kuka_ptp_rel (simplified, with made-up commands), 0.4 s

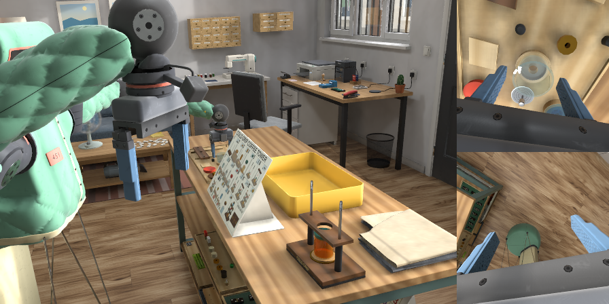R joints 147 81 -118 100 -76 116 -134, 587 -652 521, 0 0 -100, -43 -90 0, 110. L joints 80 88 -95 93 -91 75 -65, 609 777 62, 0 0 -100, 94 34 0, 76. Torso joints 647. Base. Camera 707 -1216 742, -3 95 -32, 100 2 -5

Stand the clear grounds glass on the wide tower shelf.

L: PTP_REL {A1 -0.72, A2 -0.22, A3 -0.27, A4 -0.23, A5 -0.06, A6 -1.00, A7 0.02}
